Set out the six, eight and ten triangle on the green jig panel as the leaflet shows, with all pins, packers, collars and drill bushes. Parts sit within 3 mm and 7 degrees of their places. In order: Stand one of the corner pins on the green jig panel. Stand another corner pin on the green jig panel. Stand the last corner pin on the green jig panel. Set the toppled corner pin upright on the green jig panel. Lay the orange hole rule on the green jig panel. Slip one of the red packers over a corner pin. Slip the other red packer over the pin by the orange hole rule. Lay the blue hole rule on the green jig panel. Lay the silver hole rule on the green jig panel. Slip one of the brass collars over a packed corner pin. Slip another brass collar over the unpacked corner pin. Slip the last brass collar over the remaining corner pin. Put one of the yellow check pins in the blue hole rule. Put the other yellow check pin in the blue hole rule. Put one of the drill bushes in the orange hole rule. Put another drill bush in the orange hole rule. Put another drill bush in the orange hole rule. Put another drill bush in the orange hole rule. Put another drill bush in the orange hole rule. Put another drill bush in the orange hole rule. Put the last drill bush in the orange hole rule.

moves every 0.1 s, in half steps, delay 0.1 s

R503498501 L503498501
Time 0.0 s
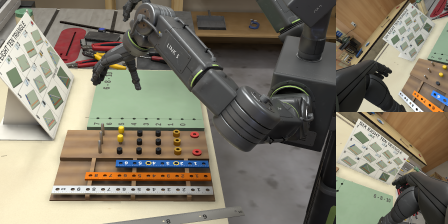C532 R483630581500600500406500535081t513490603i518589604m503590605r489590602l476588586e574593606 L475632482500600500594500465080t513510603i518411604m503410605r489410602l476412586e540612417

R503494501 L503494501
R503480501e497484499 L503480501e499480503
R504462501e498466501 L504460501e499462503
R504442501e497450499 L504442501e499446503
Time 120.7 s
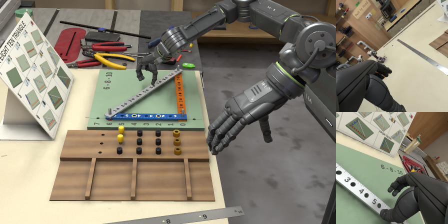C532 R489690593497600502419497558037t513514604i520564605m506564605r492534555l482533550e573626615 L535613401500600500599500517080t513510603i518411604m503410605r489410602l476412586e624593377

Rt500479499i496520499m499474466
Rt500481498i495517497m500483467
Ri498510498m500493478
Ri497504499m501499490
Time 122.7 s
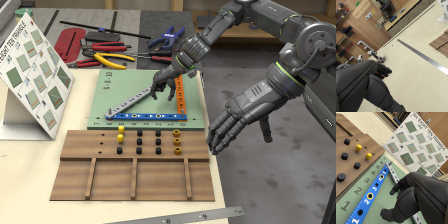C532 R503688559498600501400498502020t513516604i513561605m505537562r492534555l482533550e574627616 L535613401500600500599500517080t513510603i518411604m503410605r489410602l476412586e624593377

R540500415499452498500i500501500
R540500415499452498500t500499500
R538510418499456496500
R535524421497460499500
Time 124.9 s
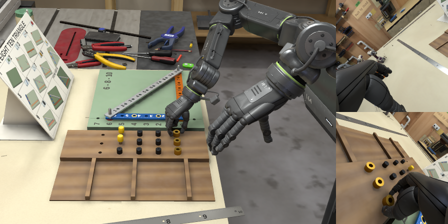C532 R514703533500600499410500456013t513522605i513559605m505536562r492534555l482533550e562629608 L535613401500600500599500517080t513510603i518411604m503410605r489410602l476412586e624593377

Rt500504500i500496500
Rt500505500i500495500
Rt500502499i500498499
R501488502t500506498i500494498m501500499r500500499l500500499
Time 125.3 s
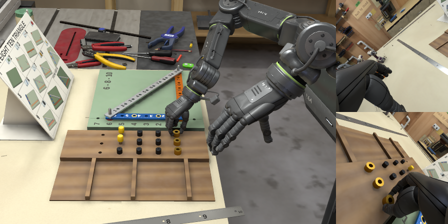C532 R514703533500600499410500456008t513525605i513556606m505536562r492534555l482533550e562629608 L535613401500600500599500517080t513510603i518411604m503410605r489410602l476412586e624593377

R501468504t501511496i501490496m501500497r500500497l500500498
R502446514t501512496i501489497
R503430528501504502500m500500497l501500498
R505430553501506502500m500500497r500500498l501500498
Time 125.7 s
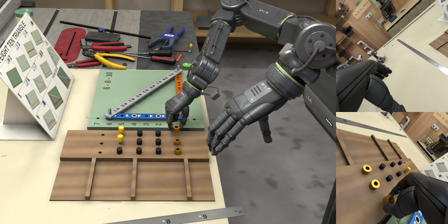C532 R514697534500600499410500456006t513527604i513555605m506537560r492534553l482533548e564628609 L534613401500600500599500517080t513510603i518411604m503410605r489410602l476412586e624593377

R505436578500508500500t501510497i502489497r500500498
R504452604500510500500m500500497r500500498l500500498
R505468625500510500500
R507484639502510499500m500500497r500500498l500500498
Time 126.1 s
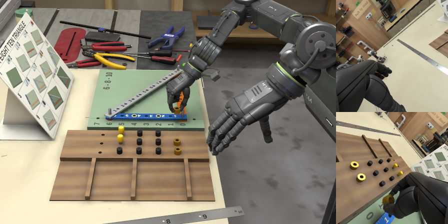C532 R514687547500600499408499460006t513527604i513555605m506537556r492533551l483533546e575627616 L535613401500600500599500517080t513510603i518411604m503410605r489410602l476412586e624593377

R507492645502510499500
R506496647502512499500
R508498647500512500500m500501498r499501499l500501499e598534516
R506498647500510500500e588532511
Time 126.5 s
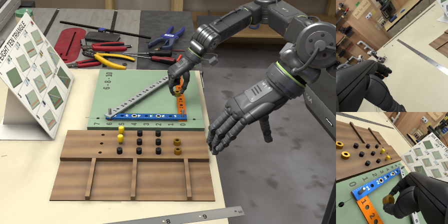C532 R515686567500600500406500465006t513527604i513555605m506537554r492533549l482533544e594631623 L535613401500600500599500517080t513510603i518411604m503410605r489410602l476412586e624593377

R508500647500510500500e578530506
R507500645500510500500r500501499l500501499e559524502
R508500647502510499500e551518500
R506498647502510499500e535514499
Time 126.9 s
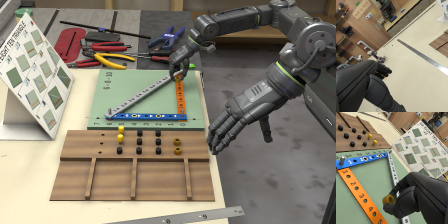C532 R516686594500600499404500472007t513527604i513555605m506538553r491535548l482535543e608636625 L535613401500600500599500517080t513510603i518411604m503410605r489410602l476412586e624593377

R506498647503512501500e523508499
R507500645503510501500e516506499
R506500641503510501500e502506499
R506504622502508499500
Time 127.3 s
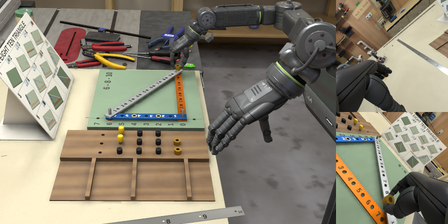C532 R517686619500600499403500477007t513527604i513555605m506538553r492535548l482535543e613638625 L535613401500600500599500517080t513510603i518411604m503410605r489410602l476412586e623593377

R505514591
R503518556
R502514527
hold
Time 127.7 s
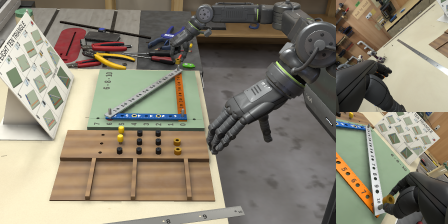C532 R517689633500600499402500480007t513527604i513555605m506538553r492535548l482535543e612639625 L535613401500600500599500517080t513510603i518411604m503410605r489410602l476412586e623593377

hold
hold
hold
R506500498501500502500
R508504498
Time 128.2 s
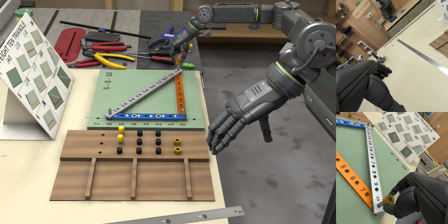C532 R518689634500600500402500480007t513527604i513555605m506538553r492535548l482535543e612639625 L535613401500600500599500517080t513510603i518411604m503410605r489410602l476412586e623593377

R508506498
R506510498
R504510499
R502512499
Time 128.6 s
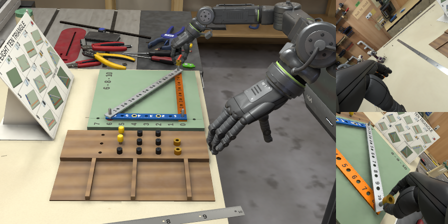C532 R518690634500600500402500480007t513527604i513555605m506538553r492535548l482535543e613639625 L535613401500600500599500517080t513510603i518411604m503410605r489410602l476412586e623593377

R502512499
R501512497
R502512499
R502512499
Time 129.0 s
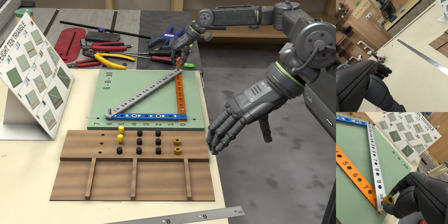C532 R518693634500600500402500480007t513527604i513555605m506538553r492535548l482535543e612639625 L535613401500600500599500517080t513510603i518411604m503410605r489410602l476412586e623593377

R502512499
R502512499
R502510499
R502510499
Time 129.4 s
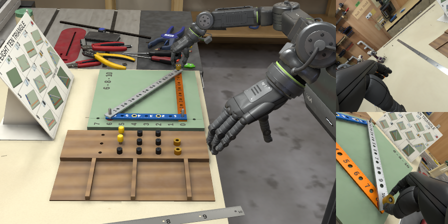C532 R518695634500600500402500480007t513527604i513555605m506538553r492535548l482535543e612639625 L535613401500600500599500517080t513510603i518411604m503410605r489410602l476412586e623593377

R502508499t500510497i502488496r500501499
hold
hold
hold
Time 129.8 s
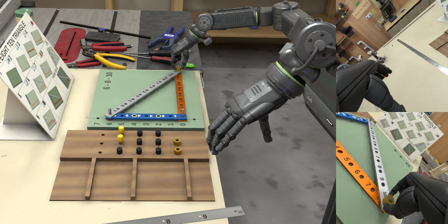C532 R518697634500600500402500480007t512526604i514554605m506538553r492536547l482535543e612639625 L535613401500600500599500517080t513510603i518411604m503410605r489410602l476412586e623593377

Rt501508498i501492498
Rt500503499i500497499
Rt500499500i500501500
Rt500499500i500501500
Rt500498500i500502500
R502494499t501500500i500499500
R504478499t500497500i500503500
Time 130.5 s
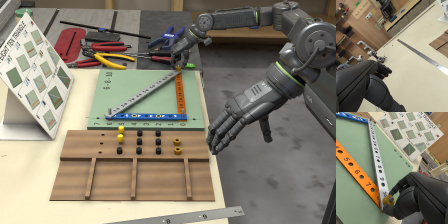C532 R518697634500600500402500480010t512524604i513557605m506538553r492536547l482535543e612639625 L535613401500600500599500517080t513510603i518411604m503410605r489410602l476412586e623593377

R503458495t501493500i500506500m500499504r500500502l500499503
R503450476500498500500m500500505r500499503
R501454451i499503500m500500505r500498506l500498505e508506499
R499468414500494500500m500500505r500500504
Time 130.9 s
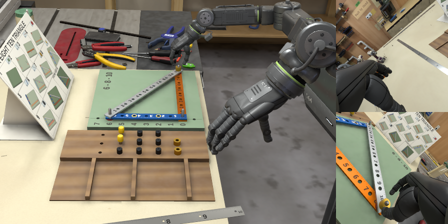C532 R518691632500600500402500480019t512518604i513562605m506537556r492535549l482534545e613639625 L535613401500600500599500517080t513510603i518411604m503410605r489410602l476412586e623593377

R497482383500490500500t500499500m500500504r500500502l500500502
R497492362498488501500m500499504r500500502l501500501
R498498353498486501500l501500501
R499500349498486501500e475488502
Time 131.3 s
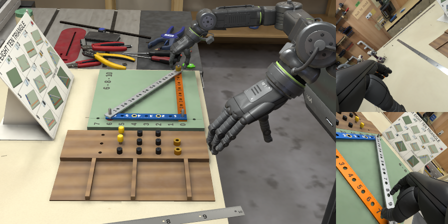C532 R517688617500600500403500476020t513517604i513562605m506537561r492535553l482533548e614639625 L535613401500600500599500517080t513510603i518411604m503410605r489410602l476412586e623593377

R499498349498486501500r500500502l500500502e465490501
R499498349497486499500e449486500
R497498349497486499500l500500501e436482498
R497500349499486498500
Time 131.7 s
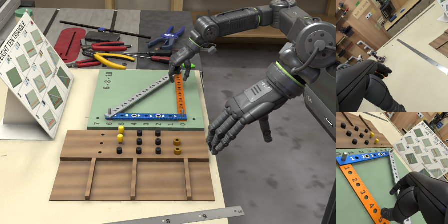C532 R517688589500600500405500468019t513517604i513562605m506536562r492534555l482533550e609637625 L535613401500600500599500517080t513510603i518411604m503410605r489410602l476412586e623593377

R498500351500486500500
R500498351498486501500
R500498351498486501500
R500498351498486501500
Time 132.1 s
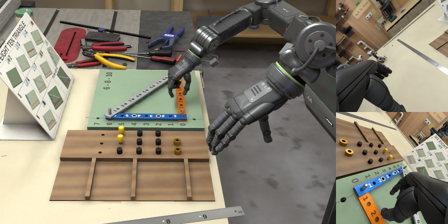C532 R516688568500600501408500461020t513517604i513562605m506536562r492534555l482533550e595632624 L534613401500600500599500517080t513510603i518411604m503410605r489410602l476412586e623593377

R500500351498486501500
R498500351498486501500e371466435
R498502353498486501500e375468425
R498514366498488501500e382476417
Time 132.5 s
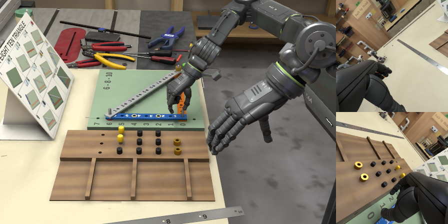C532 R515688540500600500412500453020t513517604i513562605m506536562r492534555l482533550e575626616 L535613401500600500599500517080t513510603i518411604m503410605r489410602l476412586e624593377

R500528384498490501500
R501544420498492501500
R502548453
R503538482
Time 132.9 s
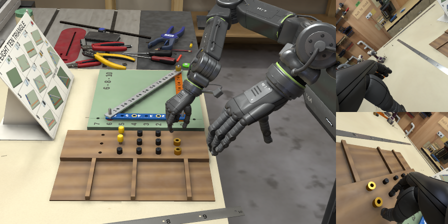C532 R515693522500600500414500448020t513517604i513562605m506536562r492534555l482533550e558624604 L534613400500600500599500517080t513510603i518411604m503410605r489410602l476412586e624593376

hold
hold
hold
R501500502
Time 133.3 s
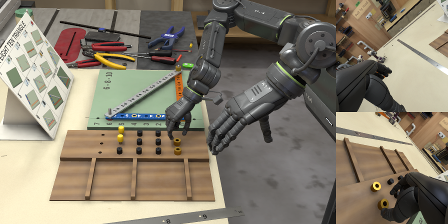C532 R515697521500600499415500448020t513517604i513562605m506536562r492534555l482533550e555626601 L535613401500600500599500517080t513510603i518411604m503410605r489410602l476412586e624593376

hold
R501506502
R501518502
R501528504502500499500
R501530502
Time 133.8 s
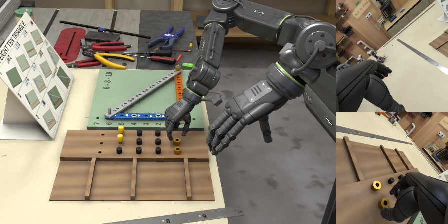C532 R514699521500600499415500448020t513517604i513562605m506536562r492534555l482533550e555627601 L535613401500600500599500517080t513510603i518411604m503410605r489410602l476412586e624593376

R503524501t500504500i500496500
R503514501
Rt500504500i500496500
Rt500504500i500496500
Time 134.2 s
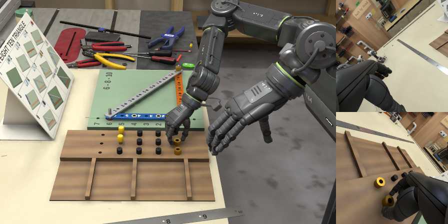C532 R514702521500600500415500448015t513520604i513559605m506536562r492534555l482533550e554629601 L535613401500600500599500517080t513510603i518411604m503410605r489410602l476412586e624593376

Ri500496500
Rt500503500i500496500
Rt500503500i500496500
Rt500504500i500496500
R503488501t500501500i500498500
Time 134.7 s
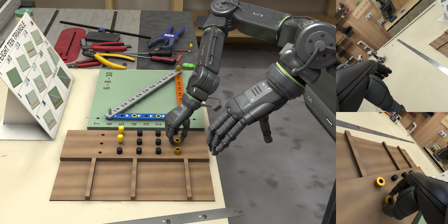C532 R514703521500600500415500448009t513524604i513555605m506536562r492534555l482533550e554629601 L535613401500600500599500517080t513510603i518411604m503410605r489410602l476412586e624593376

R503468503t500505498i501494498m500500499r500500499l500500499
R503448516500502500500t501510497i502490497m500500497r500500497l500500498
R507434535500506500500t501511497i502489497l501500498
R511436566500508500500t501512497m500500497l501500498
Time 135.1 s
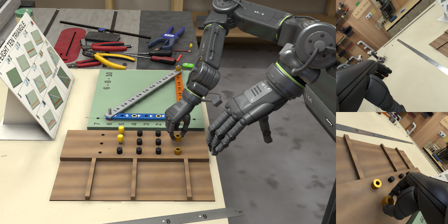C532 R514697522500600500414500448008t513524604i513553605m506536560r492534554l482533549e555627602 L534613401500600500599500517080t513510603i518411604m503410605r489410602l476412586e624593376

R517446596500510500500i501489497m500500497r500500498l501500498
R520464618500510500500r500500498
R522480632500510500500m500500497r500500498l500500498
R521492622
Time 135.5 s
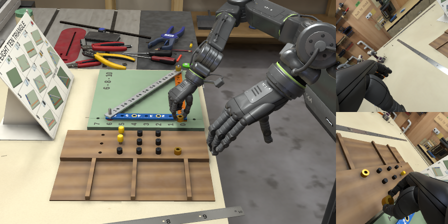C532 R517689538500600500412500453007t513525604i513553605m506536557r492534551l483533547e568625612 L535613401500600500599500517080t513510603i518411604m503410605r489410602l476412586e624593376

R517500597500504500500m500500497r500500498l500500498
R512502563
R507502534
Rm500501499r500501498l500501499
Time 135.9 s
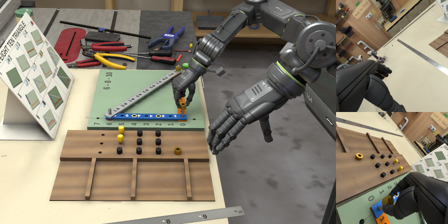C532 R519689553500600500411500455007t513525604i513553605m506536554r492534549l482533545e585629621 L535613401500600500599500517080t513510603i518411604m503410605r489410602l476412586e624593376

hold
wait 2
Rm500501499r499501499l500501499
hold
R502502499
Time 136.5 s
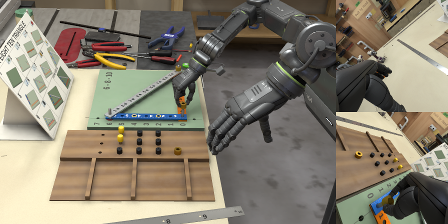C532 R519689554500600500411500455008t513525604i513553605m506538553r492535547l482535543e587630621 L535613401500600500599500517080t513510603i518411604m503410605r489410602l476412586e624593376

R502506499
R502510499
R503512501
R503512501
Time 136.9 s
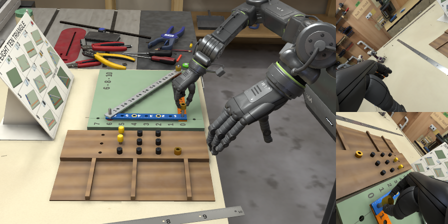C532 R519690554500600500411500455008t513525604i513553605m506538552r491536547l482535543e587630621 L535613401500600500599500517080t513510603i518411604m503410605r489410602l476412586e624593376

R503512501
R502512499
R502512499
R502512499
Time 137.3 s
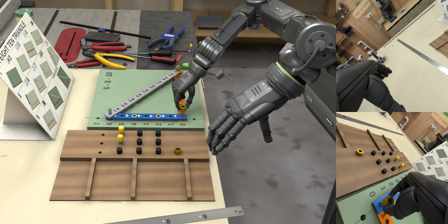C532 R519692554500600500411500455008t513525604i513553605m506538552r491536547l482535543e586630621 L535613401500600500599500517080t513510603i518411604m503410605r489410602l476412586e624593376

R502512499
R503512501
R503512501
R503512501
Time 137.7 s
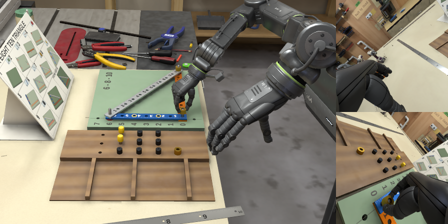C532 R519695554500600500411500455008t513525604i513553605m506538552r491536547l482535543e586630621 L535613401500600500599500517080t513510603i518411604m503410605r489410602l476412586e624593376

R502512499
R502512499
R502512499
R503510501
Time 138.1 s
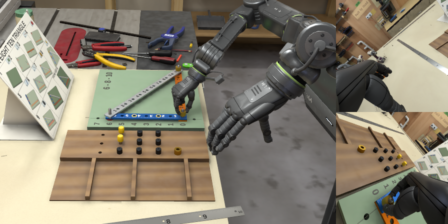C532 R519697554500600500411500455008t513525604i513553605m506538552r491536547l482535543e585630621 L535613401500600500599500517080t513510603i518411604m503410605r489410602l476412586e624593376

hold
hold
hold
hold
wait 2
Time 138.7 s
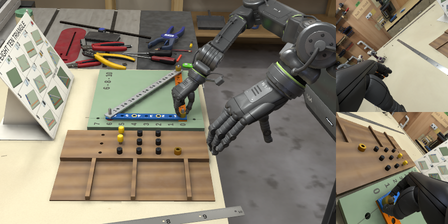C532 R519698554500600500411500455008t513525604i513553605m506538552r491536547l482535543e585630621 L535613401500600500599500517080t513510603i518411604m503410605r489410602l476412586e624593376

hold
R500500500
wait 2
R503500501
hold
Rt501508498i501492497
Rt500503499i500497499
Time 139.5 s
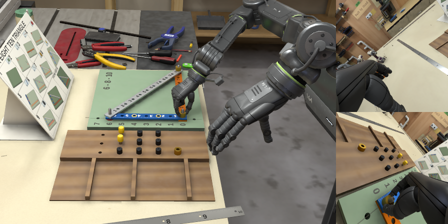C532 R519698554500600500411500455008t513525604i513553605m506538552r491536547l482535543e585630621 L535613401500600500599500517080t513510603i518411604m503410605r489410602l476412586e624593376

Rt500499500i500501500
Rt500499500i500501500
Rt500498500i500502500
Rt500498500i500502500
R502496499t500494500i500506500m500499502r500499501l500500501
R502480499t500495500i500506500m500499505r500498503l500499503
R501460497t500498500i500502500m500498506r500499505
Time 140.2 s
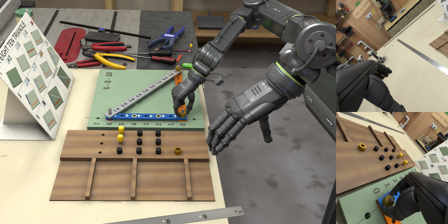C532 R519698554500600500411500455014t512521604i513557605m506538553r491535547l482535543e585630621 L535613401500600500599500517080t513510603i518411604m503410605r489410602l476412586e624593376

R501448489t500498500i500503500m499499506l501498504
R500448473i500502500m499500505r500500502l500500503
R495460441500498500500r500500502
R491476408500496500500t500499500l500500501
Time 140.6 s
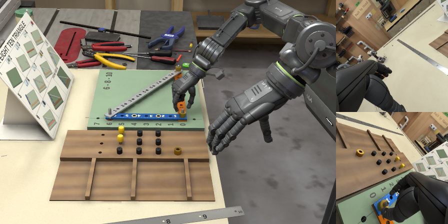C532 R519691553500600500411500455019t512517604i513562605m505536560r491534552l482533547e585630621 L535613401500600500599500517080t513510603i518411604m503410605r489410602l476412586e624593376

R489488382500494500500m500500501r500500502l500500501e389474444
R488496367500492500500r500500502e377474427
R489500363500492500500l501500501e377476414
R489504365498492501500e384482401
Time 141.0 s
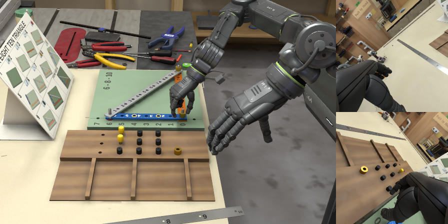C532 R517689536500600500412500453020t512517604i513563605m505536562r491534554l481534549e569626613 L534613401500600500599500517080t513510603i518411604m503410605r489410602l476412586e623593377

R492516379498492501500r500500501
R494532399l500499501
R497544432
R498548463499498503500
